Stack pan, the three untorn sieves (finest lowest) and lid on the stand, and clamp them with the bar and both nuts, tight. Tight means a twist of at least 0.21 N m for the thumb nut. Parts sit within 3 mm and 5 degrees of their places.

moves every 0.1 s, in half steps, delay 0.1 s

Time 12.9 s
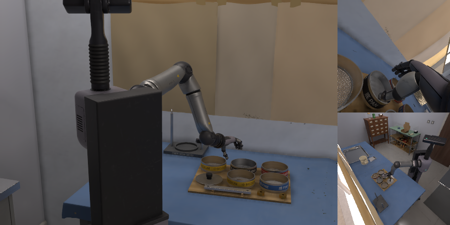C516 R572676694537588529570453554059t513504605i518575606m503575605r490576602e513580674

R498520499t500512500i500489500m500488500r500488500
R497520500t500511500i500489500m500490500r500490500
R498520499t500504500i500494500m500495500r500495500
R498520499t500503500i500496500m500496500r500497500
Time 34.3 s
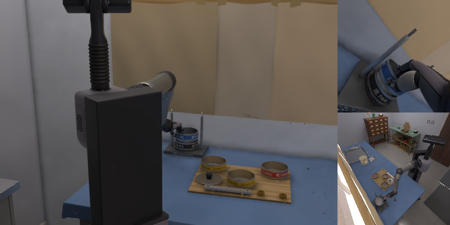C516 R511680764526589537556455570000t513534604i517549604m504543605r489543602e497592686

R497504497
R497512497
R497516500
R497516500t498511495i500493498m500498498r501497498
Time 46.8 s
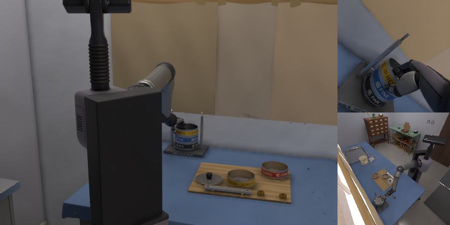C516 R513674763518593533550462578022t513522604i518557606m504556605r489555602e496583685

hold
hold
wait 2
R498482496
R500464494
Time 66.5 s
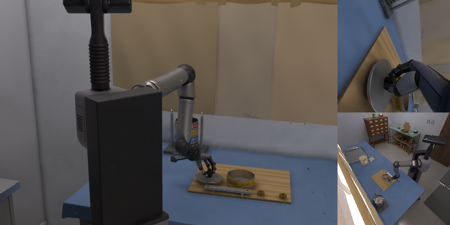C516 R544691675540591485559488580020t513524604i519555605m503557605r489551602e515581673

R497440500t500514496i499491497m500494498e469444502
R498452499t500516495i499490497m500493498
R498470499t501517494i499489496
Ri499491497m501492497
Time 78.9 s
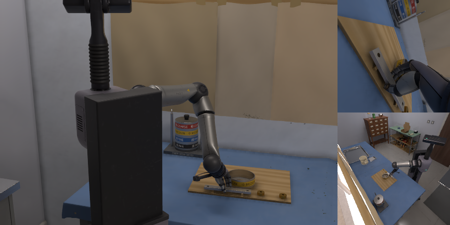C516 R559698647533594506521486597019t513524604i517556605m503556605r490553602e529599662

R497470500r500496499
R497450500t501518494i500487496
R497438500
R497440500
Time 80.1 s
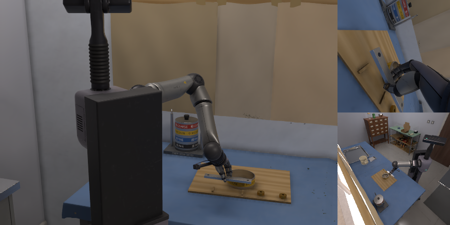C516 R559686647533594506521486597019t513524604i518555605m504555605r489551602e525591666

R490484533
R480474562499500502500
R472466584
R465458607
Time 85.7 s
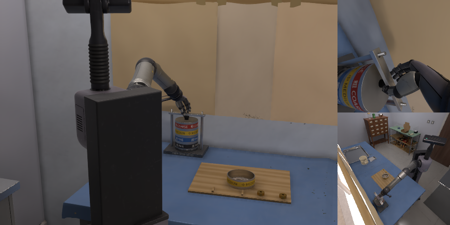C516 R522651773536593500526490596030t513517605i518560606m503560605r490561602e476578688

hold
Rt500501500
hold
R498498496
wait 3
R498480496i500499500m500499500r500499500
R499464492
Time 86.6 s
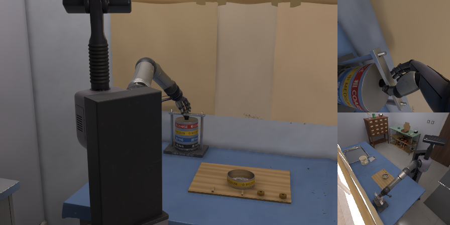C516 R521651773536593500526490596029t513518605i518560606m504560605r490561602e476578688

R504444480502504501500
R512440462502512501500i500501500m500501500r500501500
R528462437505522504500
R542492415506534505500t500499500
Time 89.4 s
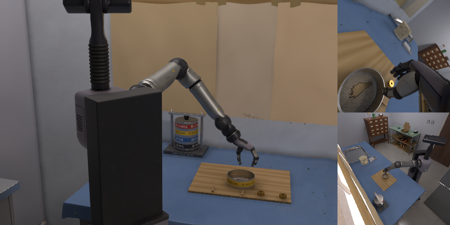C516 R584676659503600497595496468041t512513605i518566606m503566605r489566602e509577676

R555540394506534505500
R546548407505522504500
R528554437
R515556468
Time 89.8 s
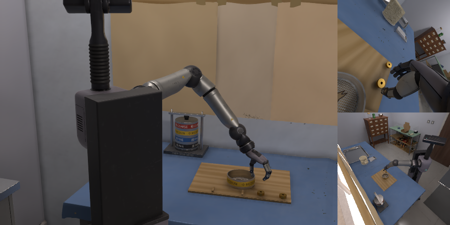C516 R594683642499600500587501451041t512513605i518566606m503566605r489566602e523583667

R505544488
R500528497
R497514497
hold
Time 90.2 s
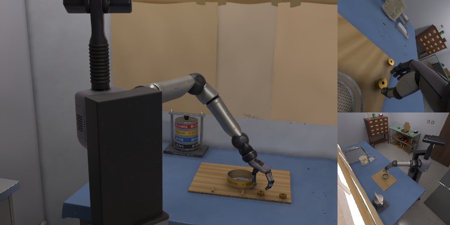C516 R595690639499600500587501450041t512513605i518566606m503566605r489566602e526591664

hold
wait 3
R497498500
R497498503
hold
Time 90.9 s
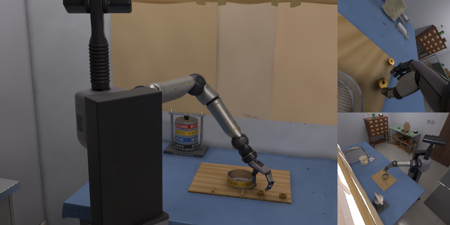C516 R595691639500600500587500451041t512513605i518566606m503566605r489566602e527591664

hold
hold
hold
R497508500500502497500
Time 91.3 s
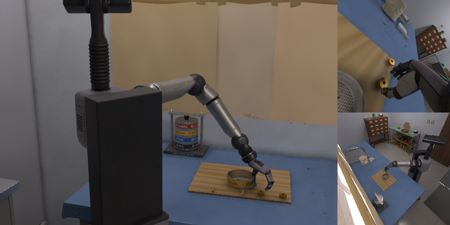C516 R595691639500600500587500451041t512513605i518566606m503566605r489566602e526591664

R497518500
R497528500
R497530500
R498528499
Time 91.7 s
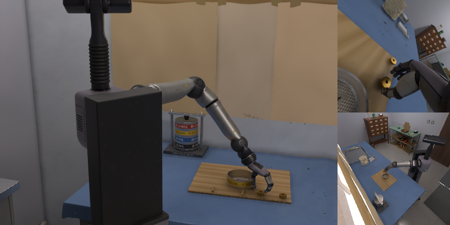C516 R595694640501600500587499450041t512513605i518566606m503566605r489566602e526594665

R497522497
R498514499
hold
hold
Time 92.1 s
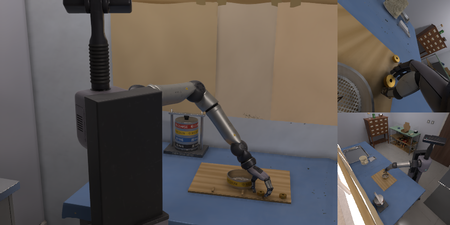C516 R595698639501600500586499450041t512513605i518566606m503566605r489566602e526598665

Rt500505500i499495500m500496500r500496500
Rt500506500i499494500m500495500r500495500
Ri500494500m500495500r500495500
Rt500505500i500494500m500495500r500495500
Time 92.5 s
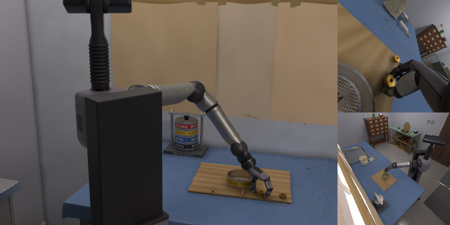C516 R595698640501600500586499450032t512517605i517561606m503562605r489562602e526599665

Rt500505500i500494500m500495500r500495500
Rt500505500i500493500m500495500r500495500
Rt500500499i500499500m500495500r500495500
Rt500502499i500496499m500499500r500494500
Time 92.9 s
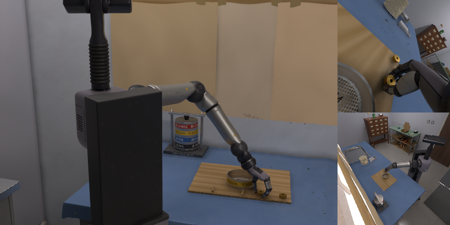C516 R595698640501600500586499450024t512520605i518556606m503557606r489556602e526599665

Rt501509498i500494498m500499499r500494500
Rt501514497i500492498m500498499
R498496499t501515497i500492498m500497499
R497486500i499491498
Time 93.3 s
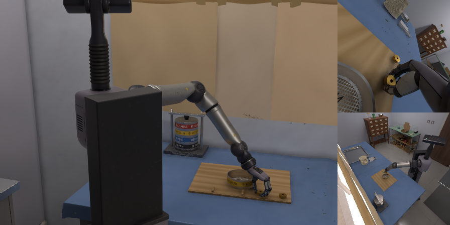C516 R595698640501600500586499450022t512521604i518556606m503557605r489550602e526599665

R497474500m500496498
R497458500i499490497
R497448497t501514496
R498450496
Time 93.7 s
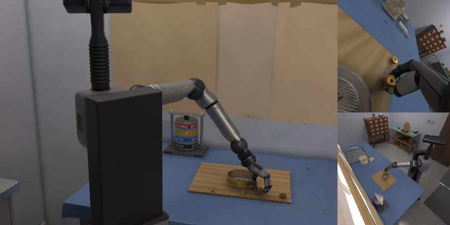C516 R595694640501600500587499450022t512522605i518555606m503557605r489550602e526596665

R498460496
R500476497t502515496
hold
hold
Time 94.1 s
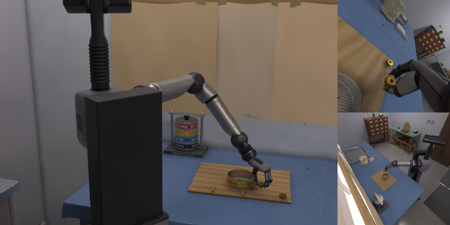C516 R595688639501600500587499450022t512522605i518555606m503557605r489550602e526589665

R497496500
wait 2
R490490512500494500500
R479482527500488500500
R465468549500476500500
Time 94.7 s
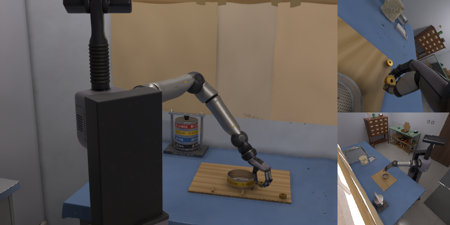C516 R594688640501600500587500451022t512522605i518555606m503557605r489550602e525588665

R452458567500468500500
R442452585500460500500
R436452595500456500500
R432452600500452500500
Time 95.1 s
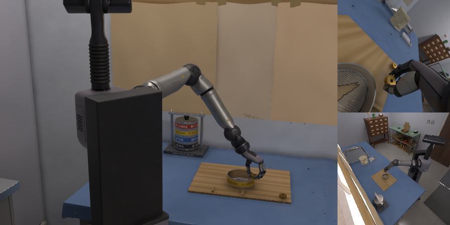C516 R588682650501600500594499465022t512522605i518555606m503557605r489550602e521580668

R431454601500452500500
R429458603500452500500
R429460603500452500500
R429462603500452500500
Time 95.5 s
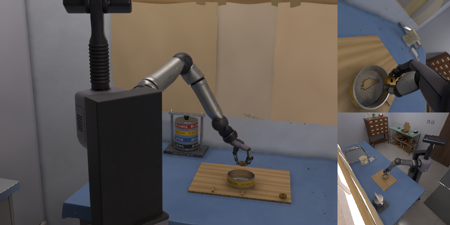C516 R576674669501600500600499495022t513522605i518555606m503557605r489550602e510567671

R431462601499452502500
R431464601500452503500
R429464603502452501500
R429464603502454501500
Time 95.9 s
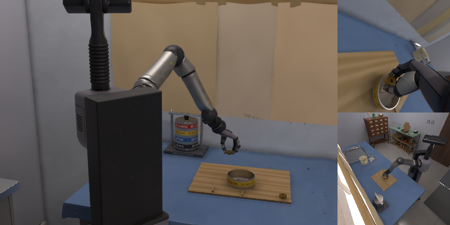C516 R566669684501600500598500519022t513522605i518555606m503557605r489550602e504562672

R431462601500452500500
R432462603500452500500
R432462603500452500500
R431462601500452500500
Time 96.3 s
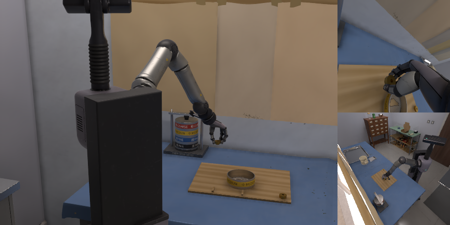C516 R553663703500600500587500548022t513522605i518555606m503557605r489550602e497556671

R431462601500452500500
R431462601502452501500
R431462601502454501500
R431462601502454501500
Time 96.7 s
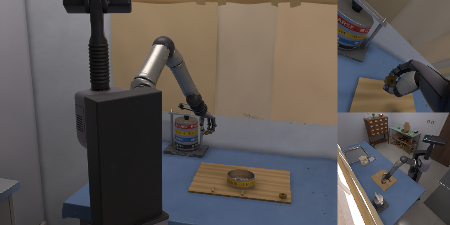C516 R543657718500600500573500568022t513522605i518555606m503557605r489550602e495554671

R431462601500452500500
R431462601500452500500
R432462603500452500500
R431462601502452501500
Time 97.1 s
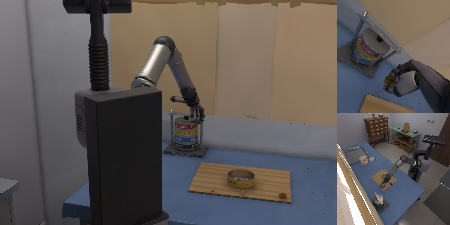C516 R530651738500600499549501587022t513522605i518555606m503557605r489550602e497555670

R432462600502452501500
R431462601502452501500
R432462600503454500500
R433464598501454498500
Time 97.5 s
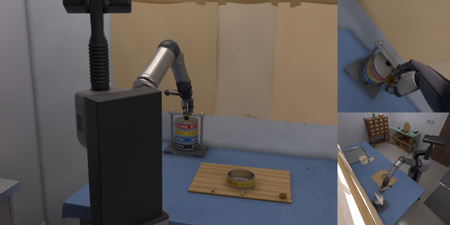C516 R520646753500600499526501596022t513522605i518555606m503557605r489550602e500559671

R437464594501458498500
R441466589502466501500
R445470582502474501500
R458490561
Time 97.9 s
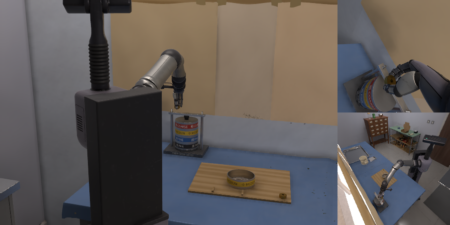C516 R510640770501600499502501600022t513522605i518555606m503557605r489550602e502569677

R472510539502492501500
R486522519
R495520506
R497512500
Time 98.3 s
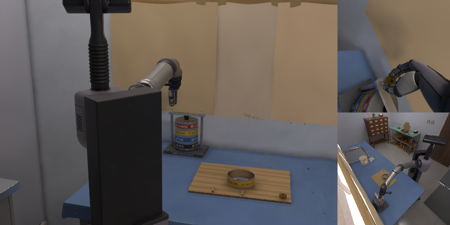C516 R504641778500600499495501600022t513522605i518555606m503557605r489550602e497580684

hold
hold
hold
hold
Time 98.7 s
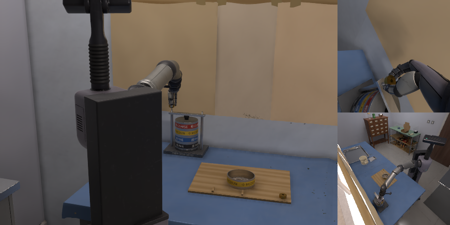C516 R504643779500600500495500600022t513522605i518555606m503557605r489550602e497580684

hold
hold
R500498494
hold
R500496494
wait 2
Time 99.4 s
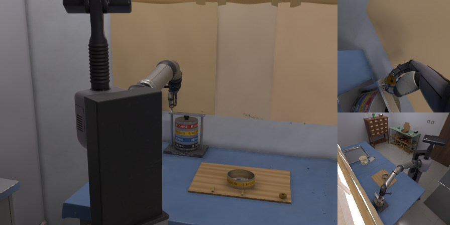C516 R504643778500600500495500600022t513522605i518555606m503557605r489550602e497580684

hold
R498504496
R498510496
R500514497
R500514497
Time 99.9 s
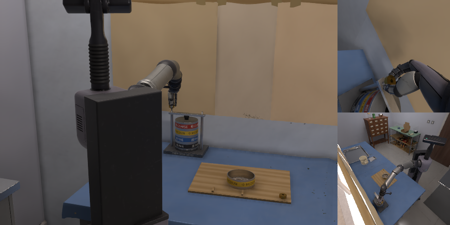C516 R504643778500600500495500600022t513522605i518555606m503557605r489550602e498580684

R500514497
R498512496
R498508496
hold
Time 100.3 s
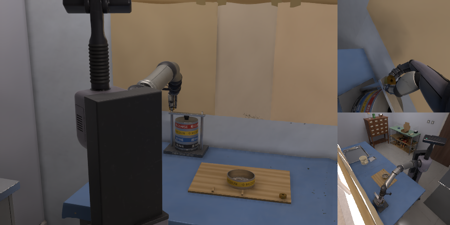C516 R504646778500600500495500600022t513522605i518555606m503557605r489550602e497582684

hold
hold
R497498497500516500500
R497498497500534500500t501514496i499489497m501495499
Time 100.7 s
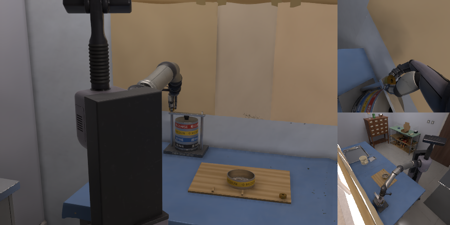C516 R504647778500600500495500600022t513522604i518556606m503557605r489550602e497582684

R497498497500558500500
R498498499500572500500t501510498i499492498m501496499
R498496499500558500500t501503499i500497499m500498499
R500496497501534498500t501499500i500501500m499500500r500501500
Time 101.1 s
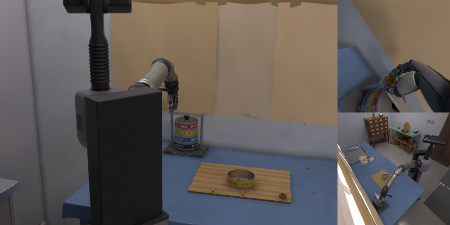C516 R504647778499600500521500598022t511522604i518556606m504558605r489550602e490578686

R500498497t501498500i500502500m499502500r500503500
Rt501497500i500503500m500503500r500504500
Rt501497500i500503500m500503500r500504500
Ri500503500
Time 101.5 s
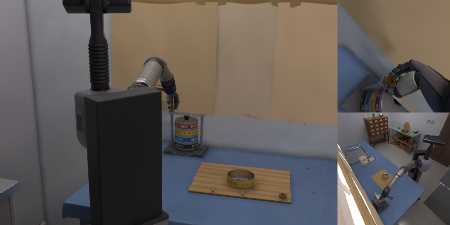C516 R504647779500600500535500594028t512519604i518559606m503560605r489553602e485577687

Rm500499500
R501496496r500506500
R520498489t500501500r500506500
R540498484i500499500
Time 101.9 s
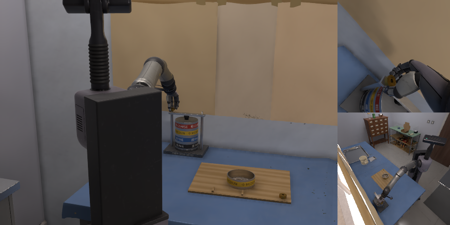C516 R505647778500600500535500594030t512518604i518561606m503560605r489559602e485577686

R546500492
R536498507
R497498516
R458498521
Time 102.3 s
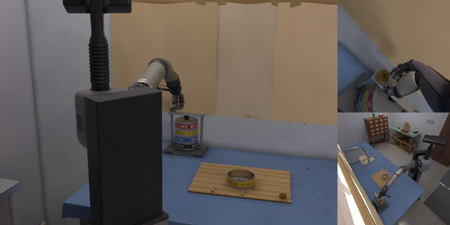C516 R511647778500600500535500594029t512519604i518560606m503560605r489560602e489578686

R430498526
R421498527t502501500
R425498507
R446500480t507507500e478452489
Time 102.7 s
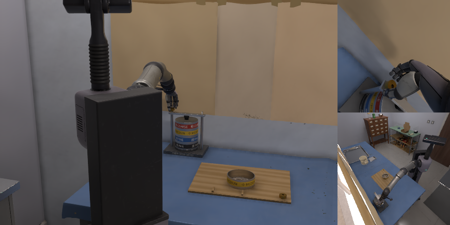C516 R501647782500600500535500594033t510515605i518560606m503560605r489560602e484583688

R497498461t502502500
R542494457
R574496458t499500500
R584500461
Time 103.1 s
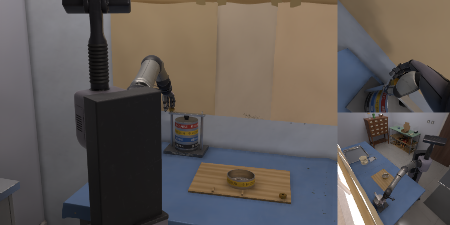C516 R502647778500600501535499594031t514519605i518560606m504565606r490563602e485574686

R570500487498502499500r500497500
R545500515i499495499m500497499r500499500
R500496534
R460500534m500501500
